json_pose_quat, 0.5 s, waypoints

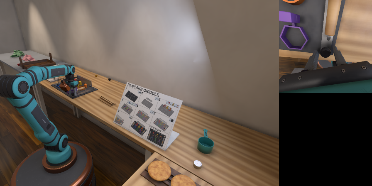R 359 162 37, 0 0 -100, 27 -96 0, 43. Base. Camera -375 -1085 695, 74 52 -43, 58 -81 3
{"arm": {"position": [0.359, 0.162, 0.037], "rotation": [0.001, 0.991, 0.137, 0.000], "gripper": 0.043}, "base": [0.000, 0.000, 0.000]}

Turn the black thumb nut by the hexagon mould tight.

{"arm": {"position": [0.360, 0.162, 0.038], "rotation": [0.000, 0.990, 0.138, -0.001], "gripper": 0.003}}
